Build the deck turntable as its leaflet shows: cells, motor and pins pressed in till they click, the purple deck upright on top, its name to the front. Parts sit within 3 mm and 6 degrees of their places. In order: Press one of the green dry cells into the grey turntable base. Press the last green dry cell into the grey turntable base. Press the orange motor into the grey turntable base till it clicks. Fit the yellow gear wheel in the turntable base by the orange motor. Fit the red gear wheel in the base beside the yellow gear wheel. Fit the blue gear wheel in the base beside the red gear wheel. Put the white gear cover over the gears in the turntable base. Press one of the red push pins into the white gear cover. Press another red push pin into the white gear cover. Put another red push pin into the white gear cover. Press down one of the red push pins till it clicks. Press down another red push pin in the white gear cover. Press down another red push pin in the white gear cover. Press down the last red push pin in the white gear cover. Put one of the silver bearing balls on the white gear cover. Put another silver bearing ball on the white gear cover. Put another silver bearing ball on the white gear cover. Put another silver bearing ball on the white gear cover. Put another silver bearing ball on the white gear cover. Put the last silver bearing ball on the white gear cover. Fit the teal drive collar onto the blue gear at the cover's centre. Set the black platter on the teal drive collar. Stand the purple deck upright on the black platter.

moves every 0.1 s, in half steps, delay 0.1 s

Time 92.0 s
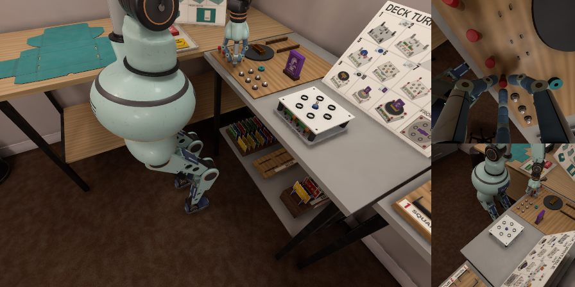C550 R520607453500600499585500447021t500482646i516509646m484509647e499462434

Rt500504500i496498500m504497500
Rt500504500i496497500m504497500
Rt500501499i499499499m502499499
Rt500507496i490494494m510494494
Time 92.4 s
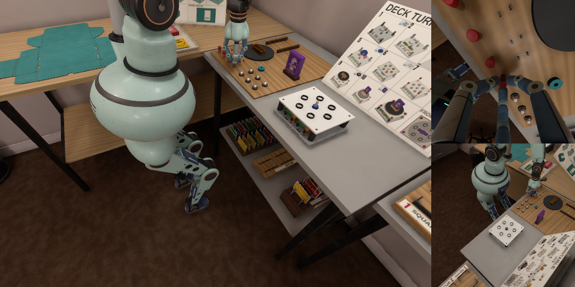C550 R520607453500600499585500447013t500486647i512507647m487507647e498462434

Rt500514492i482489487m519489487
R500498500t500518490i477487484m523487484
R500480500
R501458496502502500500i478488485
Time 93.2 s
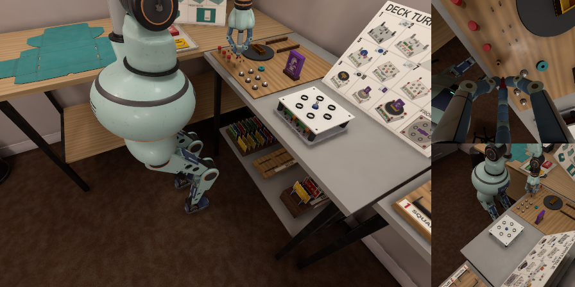C550 R523594446500600500582500443010t500487646i511506645m489506646e490455425

R546478410500520500500
R549486407498520500500
R549492407498520500500
R549494405498522500500
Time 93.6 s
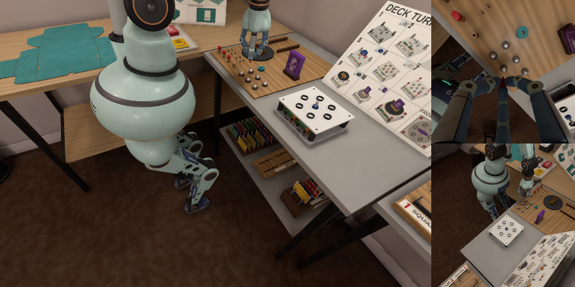C550 R533589427500600501572501431010t500487646i511506645m489506646e488453417

R547498406496522499500
R547500404496522499500
R549502405498520500500
R549504407498520500500
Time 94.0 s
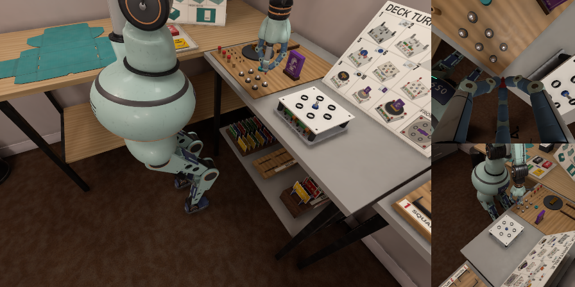C550 R543589406500600501560501420010t500487646i511506645m489506646e493454411

R549506405498522501500
R547506404498522501500
R547508404496520499500
R547508406496520499500
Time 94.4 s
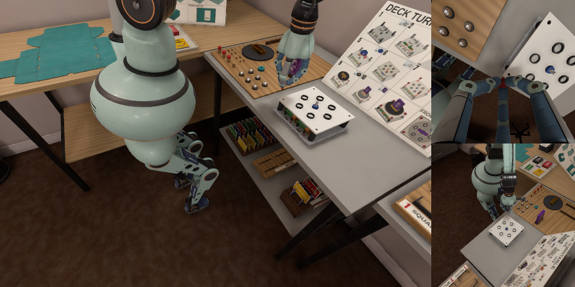C550 R552589388499600501549501413010t500487646i511506645m489506646e501458404

R549510407498522500500
R548512409498520500500
R547514406498520500500
R543516412499520498500
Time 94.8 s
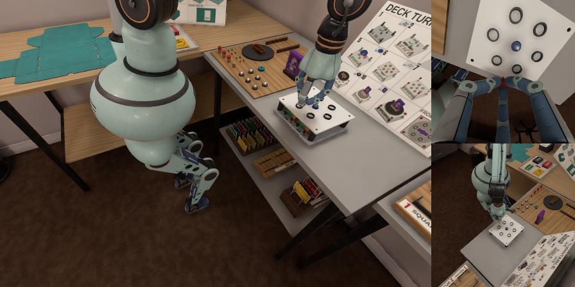C550 R564592365499600500533500406009t500487646i511506645m489506646e510464394

R534516432499516498500
R525514455498510500500
R512508476i478489486m522487484
hold
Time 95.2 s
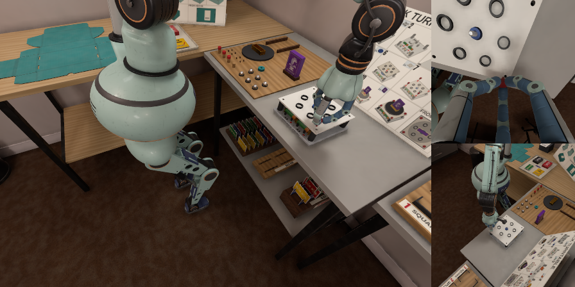C550 R570595352499600500523500403009t500487646i511506645m489506646e517471386

R500500500
hold
hold
R500504500500502500500
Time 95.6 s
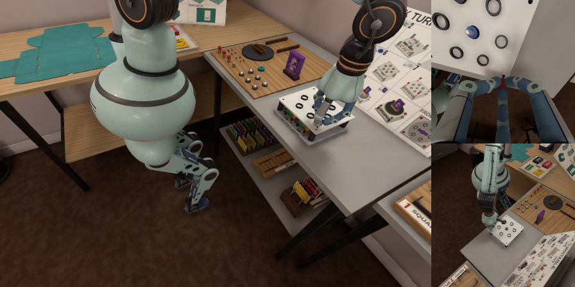C550 R570595352500600500523500403009t500487646i510506646m489506646e517472385

R500508498
R502510499
R502512500
R500518500
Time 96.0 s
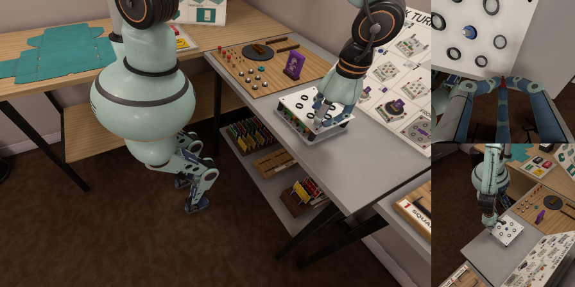C550 R571597351500600500522500402009t500487646i510506646m489506646e518473385

R498522500
R500526500
R500534500i479487485
R500534500
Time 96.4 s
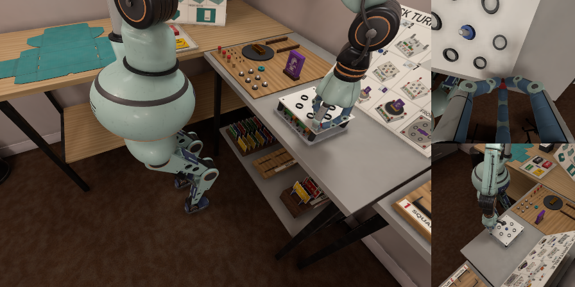C550 R571598351500600499522499402009t500487645i510506645m488506645e519474384

hold
R500510502
R500494502i485493491m518490488
hold
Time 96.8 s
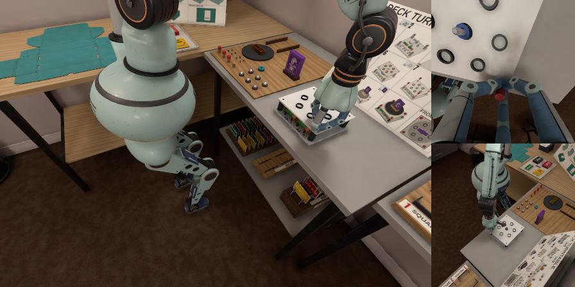C550 R570601352499600500522500402000t500491643i505501641m492505644e521475384

Rt500508496i491497495m513493492
Rm512493493
Rt500508496
R500496500m513492492
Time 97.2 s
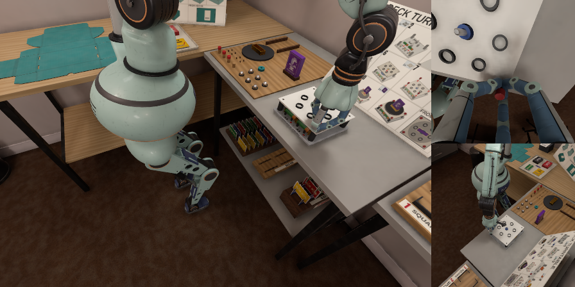C550 R571601352500600500522500402000t500491644i505502642m492505644e520475384

R500486500
R501474504
R503464521500498500500
R506460543500494502500
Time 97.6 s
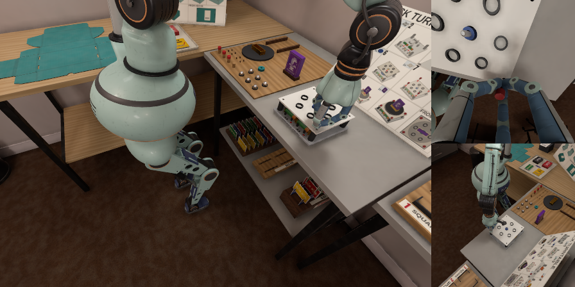C550 R571597352500600500522500402000t500491644i505502642m492505644e519473385

R507462567501490506500
R511464585503488507500
R513468593503488507500
R513474595501488506500t500510495i489494493m515491490
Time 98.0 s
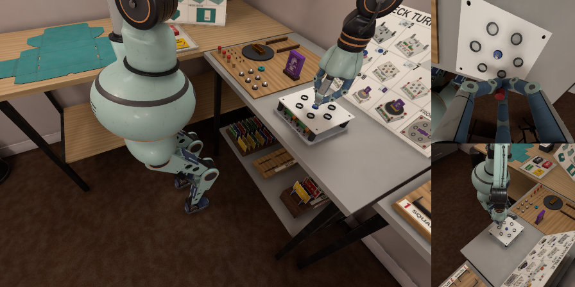C550 R573588368496600500530501404000t500491644i505502642m492505644e515469393

R512480599501486506500t500512493i487493491m517490488
R512484599503486507500t500508496i491496495m513492492
R514486600503488507500t500510494i489495493m515491490
R513488602502488509500t500511493i487494491m517490488
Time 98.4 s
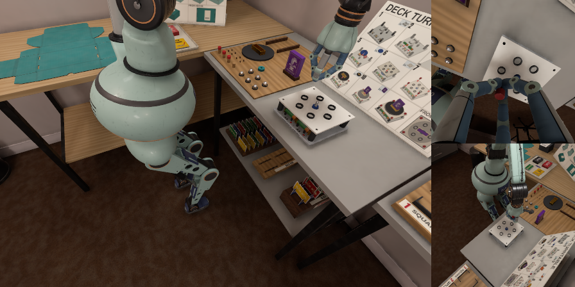C550 R575584390491600499539503408000t500491644i505501642m492505644e514467403

R513492602500486508500t500513492i485493489m519489486
R513496602501486506500
R513500602503486507500t500510494i488494492m516490489
R514504600503486507500t500508495i491496494m513491491
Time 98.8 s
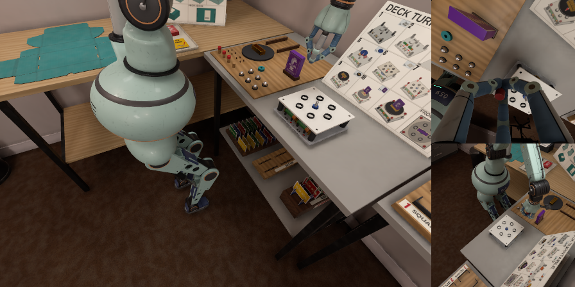C550 R578582412486599498548505412000t500491644i505501642m492505644e516469412

R514508600501486506500t500510494i488495492m515490489
R513512602501488506500t500508496i492497495m512492492
R512518599501488506500
R513526595501486506500t500509495i491496494m513491491
